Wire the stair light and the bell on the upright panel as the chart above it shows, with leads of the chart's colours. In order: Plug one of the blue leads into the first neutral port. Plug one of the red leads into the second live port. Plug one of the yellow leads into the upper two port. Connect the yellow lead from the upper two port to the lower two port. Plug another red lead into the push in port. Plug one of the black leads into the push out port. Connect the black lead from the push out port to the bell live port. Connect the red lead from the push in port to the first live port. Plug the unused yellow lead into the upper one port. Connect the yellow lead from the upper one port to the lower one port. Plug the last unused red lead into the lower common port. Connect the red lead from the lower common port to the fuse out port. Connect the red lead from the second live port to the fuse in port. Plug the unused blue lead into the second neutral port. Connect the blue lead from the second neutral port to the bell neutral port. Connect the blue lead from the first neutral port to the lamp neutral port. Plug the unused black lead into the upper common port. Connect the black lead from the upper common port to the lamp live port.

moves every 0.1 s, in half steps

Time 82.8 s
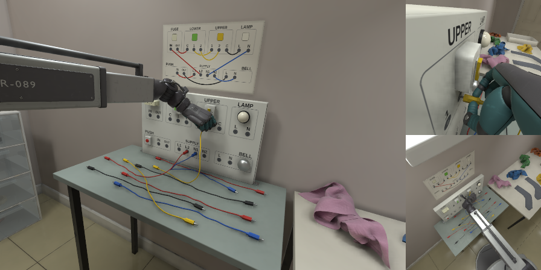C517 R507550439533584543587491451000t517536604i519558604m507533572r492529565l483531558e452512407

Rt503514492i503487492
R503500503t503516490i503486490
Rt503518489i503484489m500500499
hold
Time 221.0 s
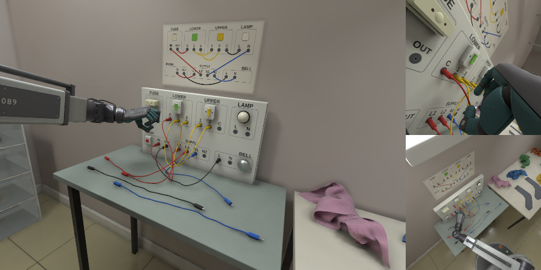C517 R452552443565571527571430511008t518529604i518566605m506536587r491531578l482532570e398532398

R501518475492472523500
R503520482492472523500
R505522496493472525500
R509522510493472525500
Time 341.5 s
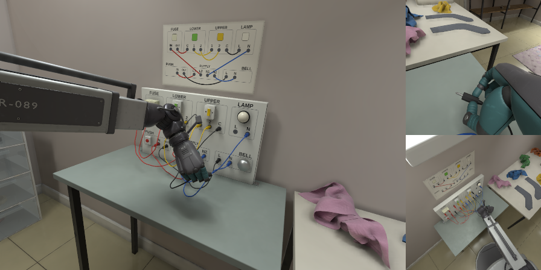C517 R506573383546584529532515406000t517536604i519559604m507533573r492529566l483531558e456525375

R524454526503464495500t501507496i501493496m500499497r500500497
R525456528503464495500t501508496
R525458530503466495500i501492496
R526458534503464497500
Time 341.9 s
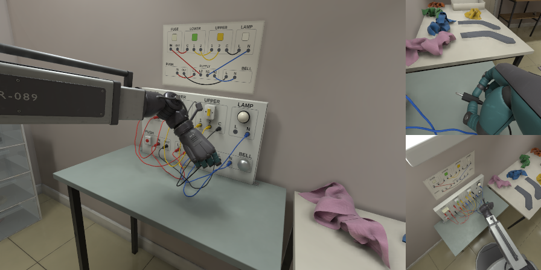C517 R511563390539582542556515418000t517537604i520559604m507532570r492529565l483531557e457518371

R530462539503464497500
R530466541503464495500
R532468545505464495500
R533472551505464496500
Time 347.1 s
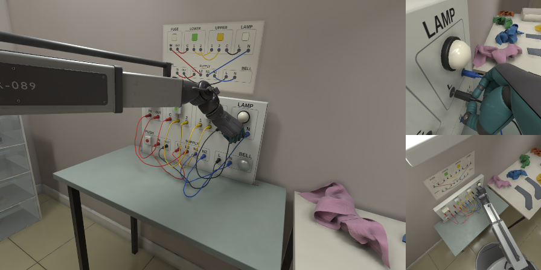C517 R531551424516579559589514457000t518537604i519557604m506536587r491532579l482532570e479511386

Rt499497500i500495499
Rt500503497i501495497m500499499r500499498
R502500501t501509495i502491494m500498496r500499496l501499497
Rt502515492i503488491m500498496l501499496
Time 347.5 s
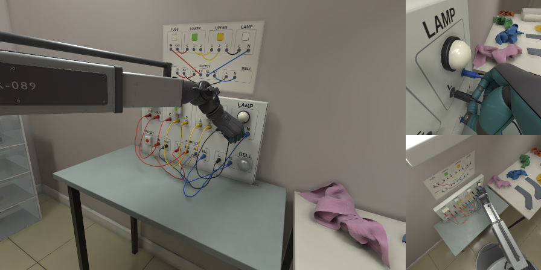C517 R531552424516579559589514457000t517537604i520553602m506535585r492531577l482531569e479511386

Rt501511494i501492494m500498496r500499496l502499496
R501500504t501509495i501493495m500498496r500499496l502500496
R502498508t501506497i501495497m500498496r500499496l502500496
R504498513t500507496i499494496m501499496r500499496l501499496
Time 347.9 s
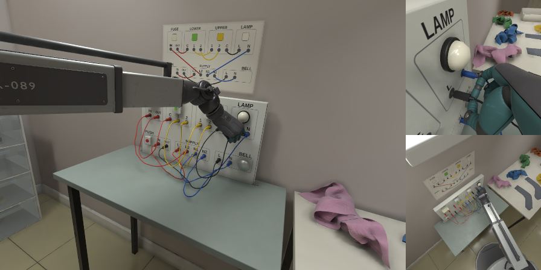C517 R531551424516579559589514457000t518539603i522553602m506533580r492530573l484531563e479511386

R502498516t500508496i499493496m501499496r500499496l500499496
R503500518t501510495i500491495m501499496r500499496l500499497
R505502519t502511494i502490494m500499496r500499496l500500497
R508502521t502512493i502489493m500499496r500499496
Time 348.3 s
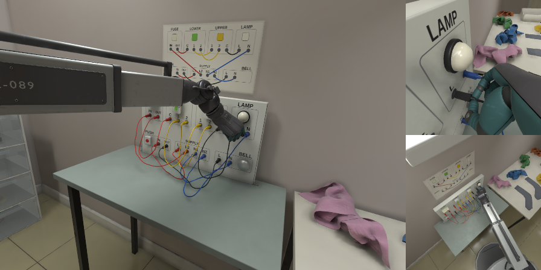C517 R531551425517579559589514457000t517539603i520553601m507532575r492528569l483530559e479510387

R509502523m500499496r500499496
Rm500500497r500500496l500501499
Rm500500497l500501499
hold
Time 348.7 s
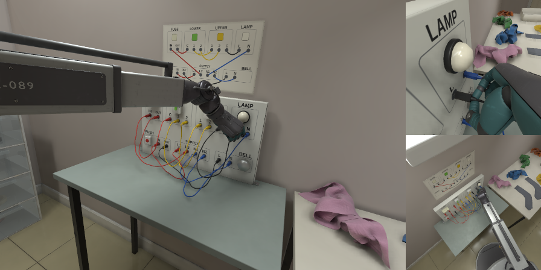C517 R532551425517579559589514456000t516540603i520552600m507532571r492528565l483531557e480511387

R504500522
Rm500501499r500501498
hold
hold
R504500520
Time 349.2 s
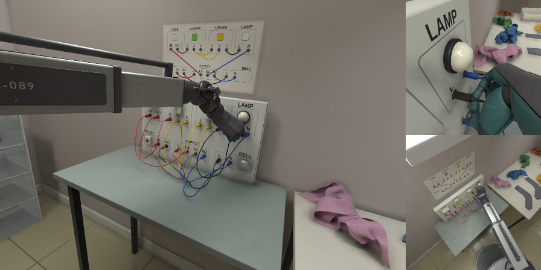C517 R532551425517578560589514456000t516540603i520552600m507532570r492529564l483531557e480511387

hold
hold
R502500520
hold
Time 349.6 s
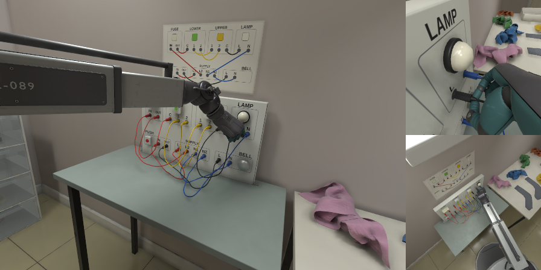C517 R532551425517578560589514456000t516541603i520552599m507533570r492529564l483531557e479511387

hold
R504500520
R504502520
R502502522
R502502522
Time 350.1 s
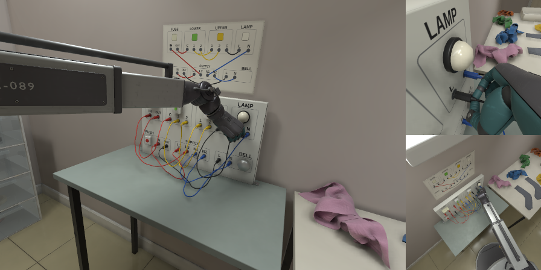C517 R532552425517578560589514457000t515541602i521551599m507533570r492529564l483531557e480511387

R502502522
hold
hold
R502502522
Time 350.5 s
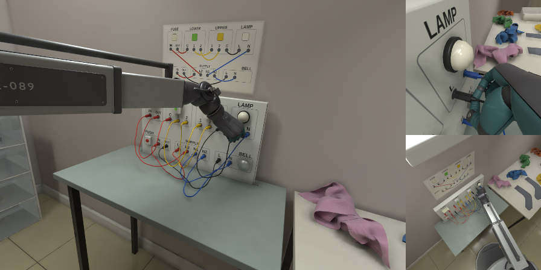C517 R532552425517578560589514457000t515541602i521551598m507533570r492529564l483531557e480511387

hold
R502504522
hold
R502502520
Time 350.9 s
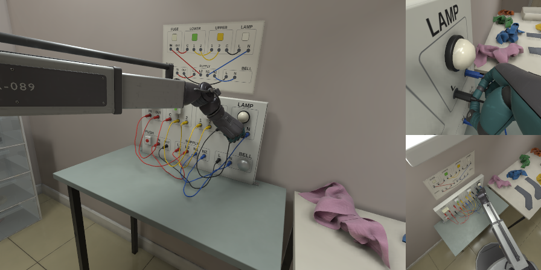C517 R532552426517578560589514457000t516541602i521551598m507533570r492529564l483531557e480512388

hold
hold
hold
R495500505t503509495i501494498m500500501r499500500l500500502
R491500496t502502499i499502503m499501507r500500504l500500506
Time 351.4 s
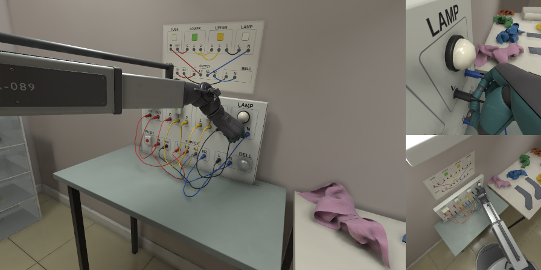C517 R532552425517578560589514457000t516542602i521551599m507533570r492529564l483531557e480512387

R490500495t502492501i498511505m499501509r499501510l500501511
R494496493t501489500i498513504m499502509r500501507l500500507
R497492488t500489502i498513503m500502507r500501504l500501509
R495492483t500493502i499507502m500502505r500501503l500501506
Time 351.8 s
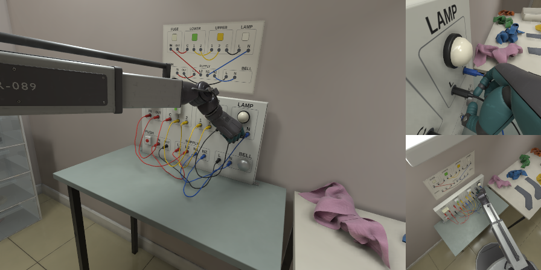C517 R530552424516579559589514457001t518533602i518564604m506534580r492530573l482531566e478511386

R492488477500494500500i500502501m500501504
R488484474500488500500t500497500i500501500m500501503r499501503
R485480471500480500500t500496500i500502500m500501503
R481478470500472500500t500498500i500501500m500501503
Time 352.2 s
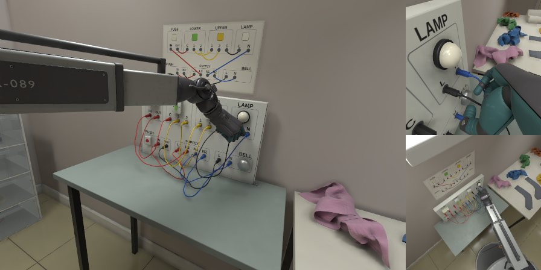C517 R527549418511579560593513465008t518529604i518567605m506536585r491531578l482532570e476508378

R478476467500466500500t499496500i499504500
R476474465500464500500t499499500i499502500
R475472463501462502500t499495500i499505500
R474472466501462502500t500498500i500501500
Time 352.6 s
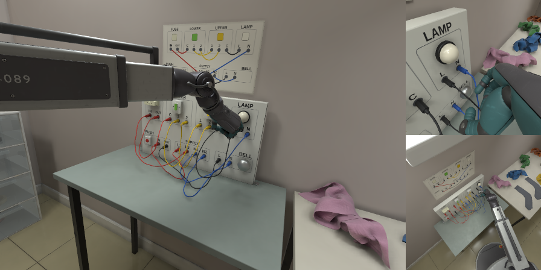C517 R521543411495579561599513491013t517526604i517570605m506536587r491531578l482532570e476503364

R472474468500462500500t500496501i500504500
R472476468500462500500t500499500i500501500
R474474466500462500500t499496501i499505500
R474472468500462500500t500499500i500501500
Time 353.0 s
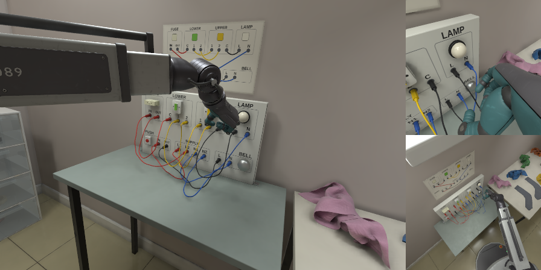C517 R514537404478579557597513519018t517522604i517573605m506536587r491531578l482532570e477499353

R474474468501462502500t499496502i499504500
R474474466501462502500t500499501i500501500
R474476466500462500500t499496502i499504501
R474478468498464501500t500499500i500501500
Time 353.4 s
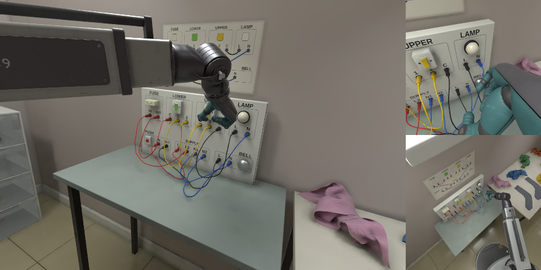C517 R507531396463579549588512546023t516519606i517577605m506536587r491531578l482532570e480494344

R479480471498468501500t499495501i499504502
R484484473501474502500t500499500i500501499
R490490478501484502500t499495503i499504504
R493492483498490501500t499493507i499506508
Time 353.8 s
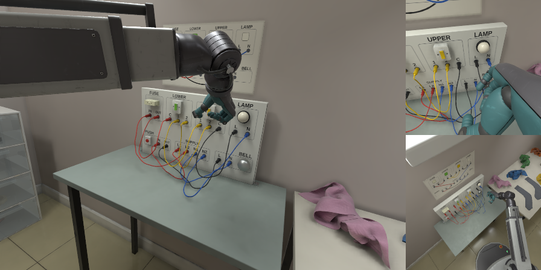C517 R502528390455579541578512561027t516516607i516579606m506536587r491531578l482532570e483491339

R495496491t499490512i499510513
Rt500490512i500510512
Rt500492508i500509507
R502500501t502494504
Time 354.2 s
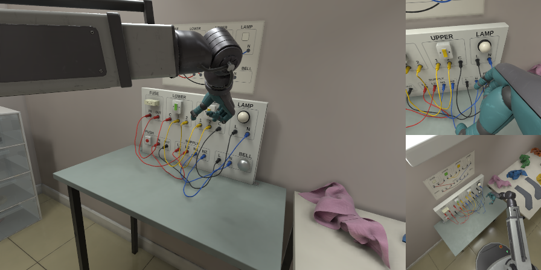C517 R501527388454580540577513563046t515504621i515592621m506536587r491531578l482532570e483490338

Rt502496502
Ri500501500
Rt499499500
hold
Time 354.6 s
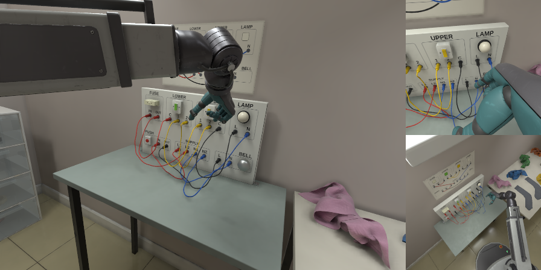C517 R502527388454580540577513563051t517500623i515594621m506536587r491531578l482532570e483490338

hold
hold
hold
hold
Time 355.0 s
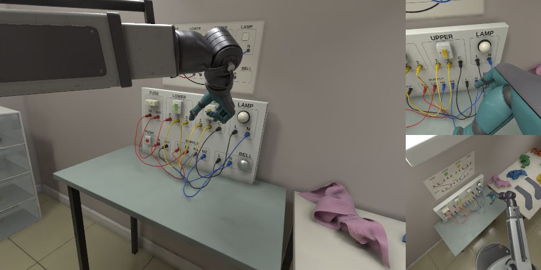C517 R502527388454580540577513563051t515500622i515594621m506536587r491531578l482532570e483490338

hold
hold
hold
hold
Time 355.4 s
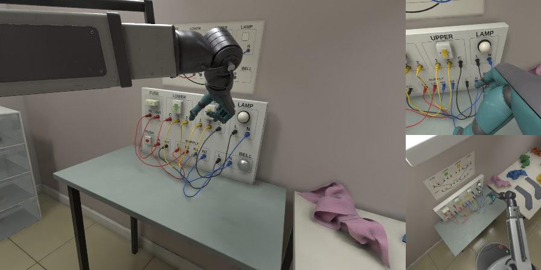C517 R502527388454580540577513563051t515500622i515594621m506536587r491531578l482532570e483490338

done
